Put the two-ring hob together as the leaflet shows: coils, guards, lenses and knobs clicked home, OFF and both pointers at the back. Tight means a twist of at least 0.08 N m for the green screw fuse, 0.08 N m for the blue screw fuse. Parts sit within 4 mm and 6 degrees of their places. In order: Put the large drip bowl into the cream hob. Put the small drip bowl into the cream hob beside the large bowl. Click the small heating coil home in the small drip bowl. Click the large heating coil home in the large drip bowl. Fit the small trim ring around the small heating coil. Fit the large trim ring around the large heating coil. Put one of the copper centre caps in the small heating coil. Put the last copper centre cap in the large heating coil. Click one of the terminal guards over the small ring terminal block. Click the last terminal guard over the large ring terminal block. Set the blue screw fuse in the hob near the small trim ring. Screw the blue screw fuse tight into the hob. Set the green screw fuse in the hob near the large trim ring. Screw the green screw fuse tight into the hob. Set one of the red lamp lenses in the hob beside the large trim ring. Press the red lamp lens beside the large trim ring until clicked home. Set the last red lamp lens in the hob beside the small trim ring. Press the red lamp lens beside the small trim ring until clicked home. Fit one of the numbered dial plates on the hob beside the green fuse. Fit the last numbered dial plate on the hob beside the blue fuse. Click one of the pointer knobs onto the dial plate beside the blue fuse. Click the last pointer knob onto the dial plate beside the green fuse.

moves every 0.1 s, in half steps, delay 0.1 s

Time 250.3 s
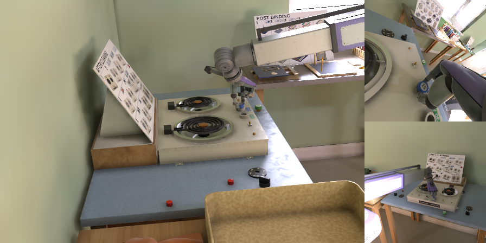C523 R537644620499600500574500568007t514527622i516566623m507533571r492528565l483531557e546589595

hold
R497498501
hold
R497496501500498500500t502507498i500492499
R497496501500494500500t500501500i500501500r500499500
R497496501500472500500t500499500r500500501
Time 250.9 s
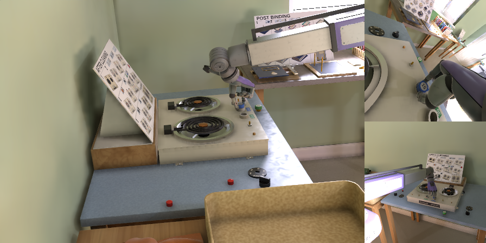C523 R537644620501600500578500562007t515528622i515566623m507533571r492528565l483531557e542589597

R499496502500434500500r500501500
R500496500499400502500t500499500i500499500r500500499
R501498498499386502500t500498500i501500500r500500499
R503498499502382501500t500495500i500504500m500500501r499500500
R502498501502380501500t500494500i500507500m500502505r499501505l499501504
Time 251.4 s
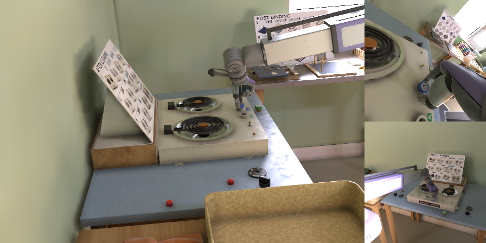C523 R536643620501600499529501596010t515526622i515569623m507533571r492528565l483531557e556588591

R502498501499380502500t500496500m500502510l500500508
R503498499499382502500i499502500m500500509l500500510
R503498499499384502500m499501509r500502507l500500506
R503498499498386503500m500501503r500502506l500501504
R502498501498392503500i500499500m500501503l500502504
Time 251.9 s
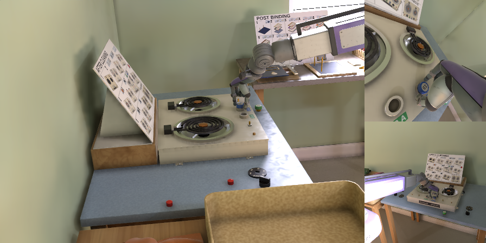C523 R536643620502600500441501581018t515521622i515575623m507534580r491529572l482531564e581587598

R502498504500398504500m500501503r500501503l500501505
R501498503498398503500t500501500i500492499m500502504
R501498503497394501500t501505500i501489499
R499498502497386501500i501491499
R500498500496380502500i500501500
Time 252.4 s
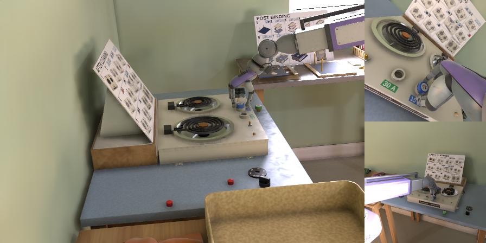C523 R536643620502600501400502493015t515522622i515568623m507536586r491531578l482532570e586587618

R500498500496384502500t500504500
R500496500497422501500t500504500
R500498500497466501500t500505499i501496500m500499500r500500499
Rt501510497i502489499m500498496r500499496l501499497
R501500498498498499500t501516495i502484497l502499496
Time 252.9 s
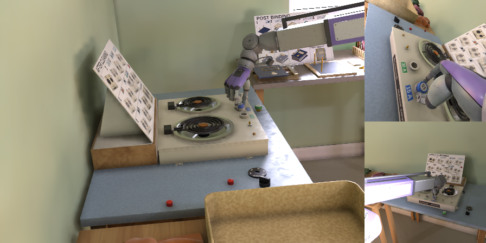C523 R536643620500600501432500426012t516526622i515569623m507537586r491531578l482532570e575588633

Rm500498496r500499496
Rt501519494i502483496m500498496r500499496l502500496
Rm500498496r500499496l501499496
R502498501500522500500m500499496r500499496
R502498501500568500500m500499496r500499496l501499496
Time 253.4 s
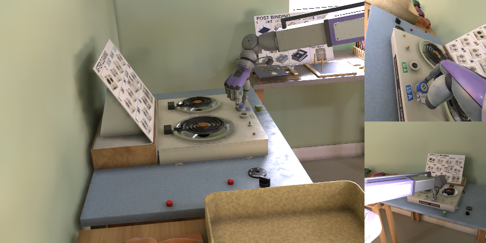C523 R536643620500600500433500426008t516527622i515565623m507534580r492530573l483531564e574588633

R502498501500604500500m500499496r500499496l501500496
R503498499499616502500m500499496r500499496
R503498499501612503500m500499496r500499496l500500498
R501498498502596501500m500499496r500499496l500500498
R500498500502584501500
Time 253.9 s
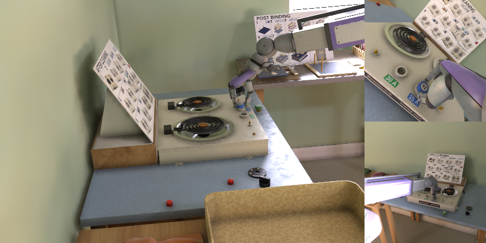C523 R536644620501600499400501495006t514528622i515566623m507532575r492528568l484530559e587588618

R500498500502578501500t504517495m500500497r500500497l500501499
R500498500502576501500
R500498500503576499500
R500498500501576498500m500501498r500501498
R500498500501576498500
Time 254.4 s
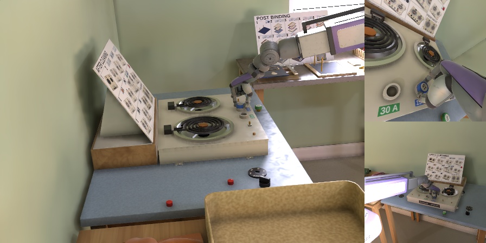C523 R536644620500600499416500554006t515528622i515566623m507532571r492528565l483531557e585588603

R501498498501576498500
R501498498501576498500
R500498500501576498500
R500498500501576498500
R501498498501576498500
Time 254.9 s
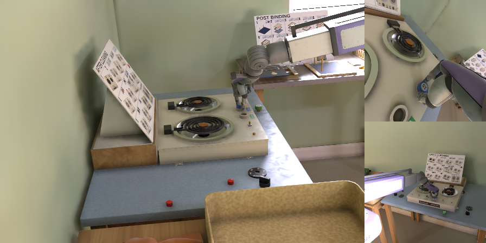C523 R536644620500600499473501596006t514528622i515567623m507533570r492529564l483531557e572588593

R503498499501576498500
R503498499499578497500t507517495r499500498
R503498499498578499500
R502498501500494500500
Rt510516495
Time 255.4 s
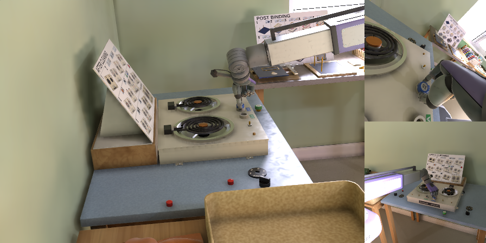C523 R536644620499600500537501593006t511529622i516567623m507533570r492529564l483531557e555588591

hold
Rt505517494
hold
hold
R500498500500512500500
R500498500500526500500
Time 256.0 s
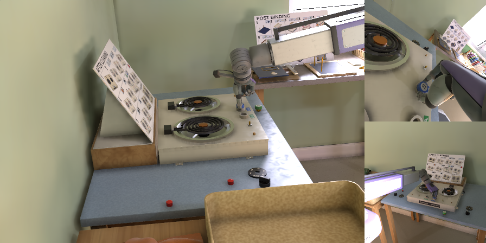C523 R536644620499600500521500598006t516528622i515567623m507533570r492529564l483531557e559588591

R500498500500534500500
R501498498500534500500
R501498498500526500500
hold
R503498499t510516495
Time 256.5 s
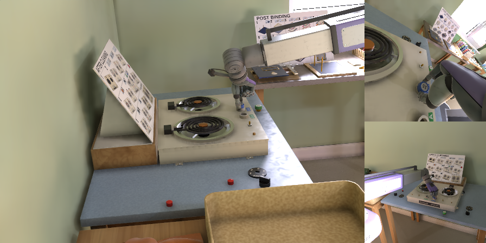C523 R536644620499600500543500590006t512529622i516567623m507533570r492529564l483531557e553589592

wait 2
R503500499t507510497i500489498r500500499
Rt501502500i500498500r500500499l501500500
Rt500499500i500501500r499500500l499500500
R503498499r499500500l499500500
Rt500499500i500501500r499500500l500500501
R502494501r501500500l501500500
R502486501t500496500i500504500r501500500
R502478501t502494500i500506500m500502505r500500503l500501504
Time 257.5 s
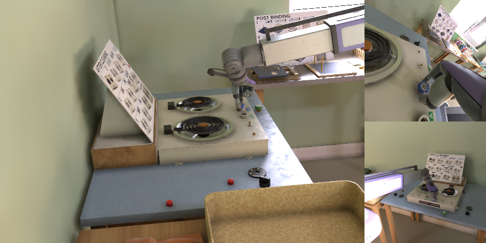C523 R536643620499600500545500589009t511527622i516570623m507533570r492529565l482531556e552588592

R500470500i499506500m500501510r500500503l500500508
R500466500t503497500i499502500m500500510r499502509l500501510
R502476501m499502511l500500506
Rr500501504l501500506
Rm499503506r500501503l501500505
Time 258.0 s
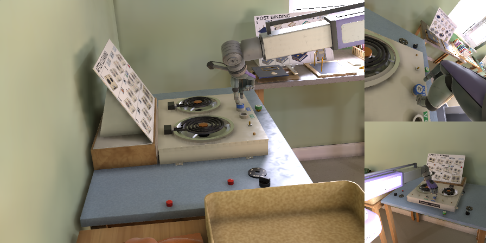C523 R536637620499600500545500589018t514521622i515575623m507534581r491530573l482531565e552583592

Rr500501503
Rr500501503
Rl500501502
hold
R502498501500498500500t500502500i499498500l500501501
R506496509500488500500t500498500i499501500
R514496519500476500500i500502500
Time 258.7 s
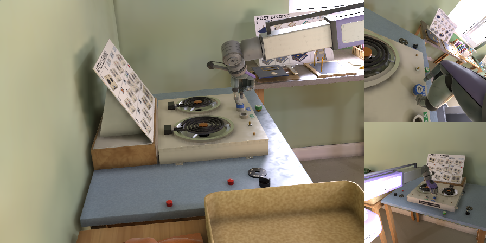C523 R536637620499600500544500590019t515521622i515574623m506536586r492531578l482532570e552583592

R528496535500454500500
R538500548500432500500
R546506558500418500500
R548512562500412500500
R548516562500410500500
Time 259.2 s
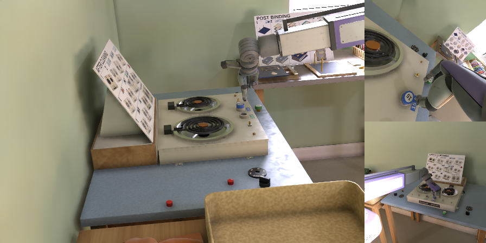C523 R542638629500600500502500600022t514519622i515576623m506537587r492531578l482532570e570583598

R548518562502408501500
R549518565499408502500
R548518562499410502500
R542522556501420503500
R534526546501436503500
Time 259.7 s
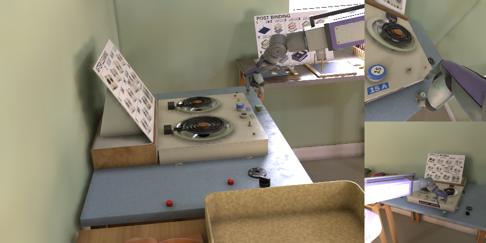C523 R552642643501600499436502577022t514519622i515576623m506537587r492531578l482532570e598586619

R521526530501460503500
R511522516500480500500
R504512505
hold
hold
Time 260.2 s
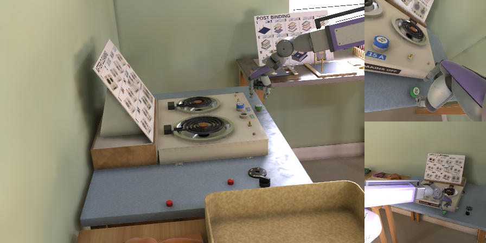C523 R558648652501600500411501546022t514519622i515576623m506537587r492531578l482532570e605591631

hold
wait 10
R502510501501500503500
R502522501
R502532501
R501534503
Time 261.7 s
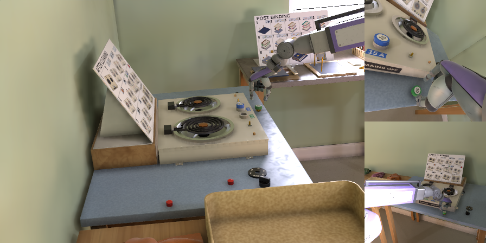C523 R558650652500600500411500546022t514519622i515576623m506537587r492531578l482532570e606593630

R502532501
R500526500
R500520500
R500514500
hold
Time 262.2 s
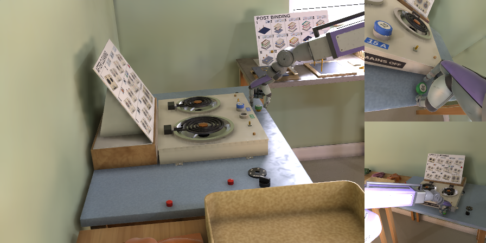C523 R558658652500600500411500546022t514519622i515576623m506537587r492531578l482532570e605599631

hold
Rt501502500i500491499
Rt500506500i500488499
hold
Rt500505500i500497500
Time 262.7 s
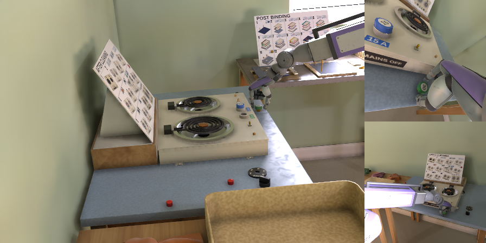C523 R558659652500600500411500546017t515521622i515569623m506537587r492531578l482532570e605600631

Rt501500500i500502500
Rt501505498i501496499m500499499r500500499l501500500
R502500501t501511497i501490498m501498496r500499496l501499497
Rt501512497i502488498l502499496
Rt501512497m501498496r500499496
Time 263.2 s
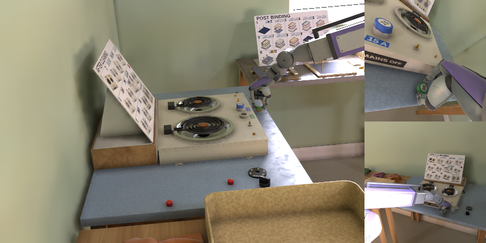C523 R558659652500600500411500546010t515525621i516566623m506536585r492531577l482532569e605600631

Rt501512497i502488498m500498496r500499496l502500496
Rt501514497i502486497m500498496r500499496l501499496
Rt501515496m500499496r500499496
Rm500499496r500499496l501499496
Rt501516496i501486497m500499496r500499496
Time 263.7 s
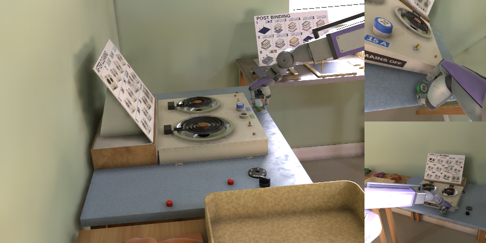C523 R558659652500600500411500546008t515525622i516564623m507533580r492530572l483530563e605600631

Rm500499496r500499496l501500497
Rt502516495m500499496r500499496
hold
Rm500500497r500500496l500501499
hold
R500500500
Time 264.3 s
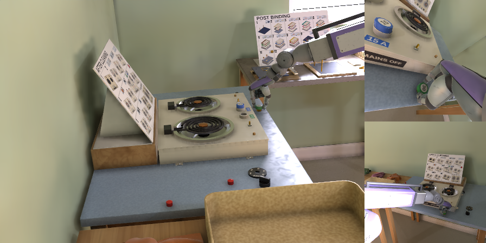C523 R558659652500600500411500546007t515525622i515564622m507532573r492528566l483530558e605600631

Rm500501498r499500497l500501499
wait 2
R502496501
R500490500500498500500
R497472493500488500500
R494454484500476500500
R488438466500452500500
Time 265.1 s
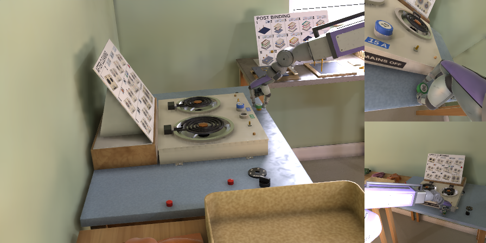C523 R558656651500600500410500543008t515525622i515564622m507533570r492528564l483531556e605598631

R479430451500428500500
R474438438500406500500
R471452431499396502500
R469464427497392501500
R467468426497390501500
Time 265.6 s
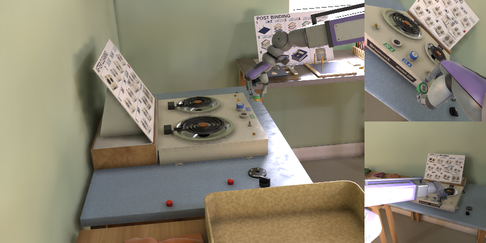C523 R554643641501600501400501491008t515525622i515564622m507533570r492528564l483531556e601586635

R467472426497390501500
R469476427498390499500
R469478427498390499500
R469482427498390499500
R469488427498390499500
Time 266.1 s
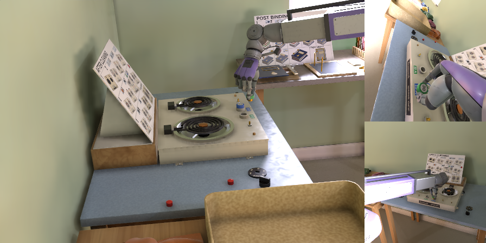C523 R546636622499600502449501414008t515525622i515564622m507533570r492528564l483531556e577581636

R469496427499394497500
R472508437499406497500
R479516448499424497500
R487520468499452497500
R495518485498476499500
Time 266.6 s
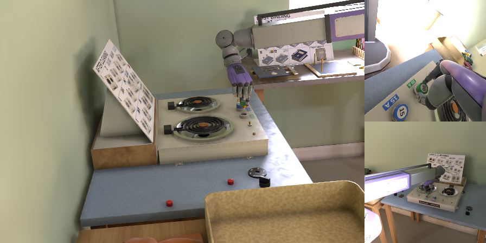C523 R538636604499600501539501408008t515525622i515564622m507533570r492528564l483531556e548582621

R500512496
R501502498500498500500
hold
R502498501
hold
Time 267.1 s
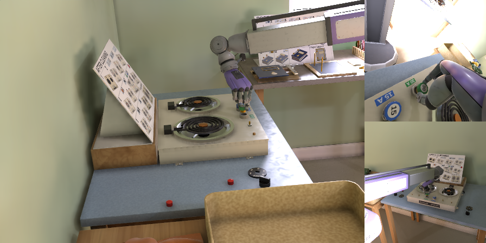C523 R537638602500600500549500413008t515525622i515564622m507533570r492528564l483531556e545584618

hold
hold
R502496501
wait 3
R504502500
R506508499
R506514499
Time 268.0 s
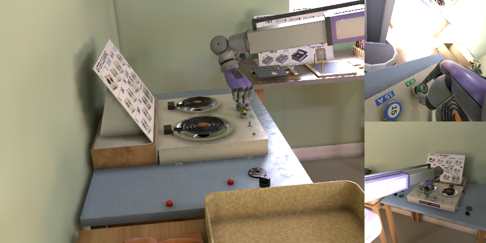C523 R537638602500600500549500413008t515525622i515564622m507533570r492528564l483531556e545584618

R504514498497500501500
R503510499
R502506501500508500500
R501504498500548500500
R501504498500594500500
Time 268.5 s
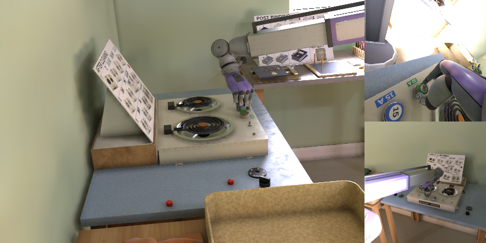C523 R538641602500600499549500413008t515525622i516563622m507533570r492528564l483531556e546587619

R500504500500622500500
R500502500500630500500
R499502502500632500500t504518495i502489497
R499504502500630500500
R499504502502630501500
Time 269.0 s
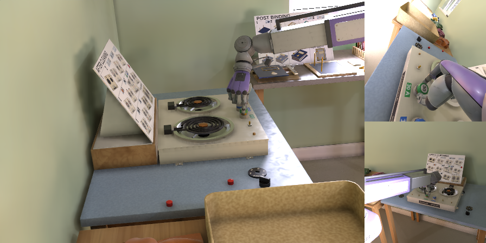C523 R537641601501600500456501410008t514525622i516563622m507533570r492528564l483531556e569586620

R501504503501628503500
R502502501501618503500
R502502501501610503500
R502502501502606501500
R502502501502602501500
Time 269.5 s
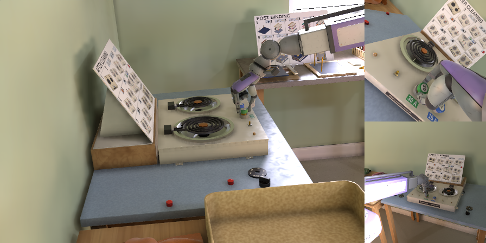C523 R537642602501600499400501494008t515526622i516564623m507533570r492528564l483531556e588586603

R502504501503604499500i501486497
R503504502503614499500
R502502504503624499500
R502502504503630499500
R503502502503628499500
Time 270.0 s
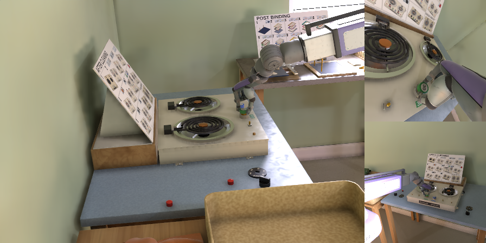C523 R537642603501600499437501578007t516526622i515565623m507533570r492528564l483531556e582586584

R503502502501630498500
R504502500501628498500
R504502500499630497500
R504502500499620497500
R503502499500578496500
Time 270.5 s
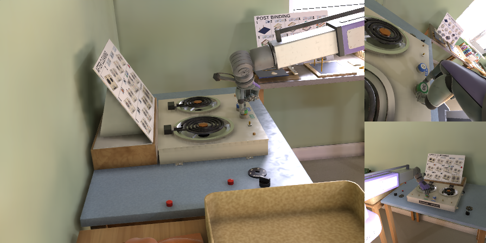C523 R537642603499600499531501595007t517526622i515565623m507533570r492528564l483531556e555587577

R502502501499534497500
hold
hold
R501500498500498500500t500512497i501489498
R500498496500488500500t500504499i500496499r500500499
